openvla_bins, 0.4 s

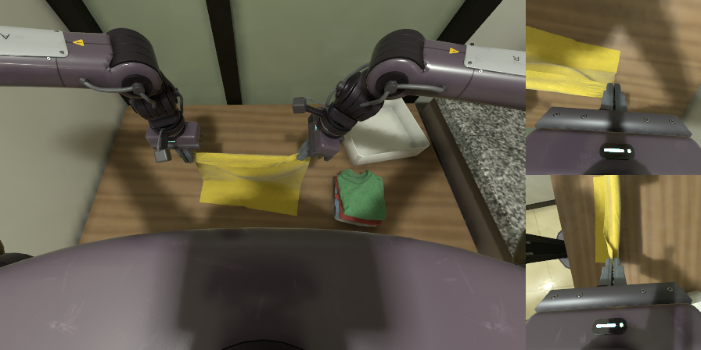R 102 -54 556, -34 41 84, 5 -89 46, 2. L -203 -47 576, 0 46 89, -100 1 -1, 1. Base. Head 0 64. Camera 722, 0 -43 -90

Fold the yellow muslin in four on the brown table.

130 115 158 138 129 127 3 130 114 161 132 128 128 0 128 128 128 128 128
